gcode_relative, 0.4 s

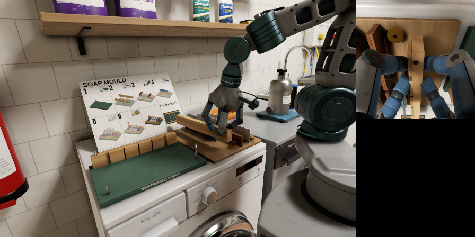R 407 -7 89, 27 -1 -96, 72 67 19, 27, tips 0 -23 156, 23 0 157, 0 23 156, -23 0 156. Base. Camera 7 466 327, 76 -57 -30, -61 -79 -7

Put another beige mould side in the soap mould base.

G91 G1 X-1.8 Y30.5 Z40.8 A-0.5 B2.3 C17.5 S11.7
M100 (thumb) 0.0 6.4 -5.2
M100 (index) -10.6 0.0 -9.4
M100 (middle) 0.0 -9.0 -8.8
M100 (ring) 9.1 0.0 -8.9
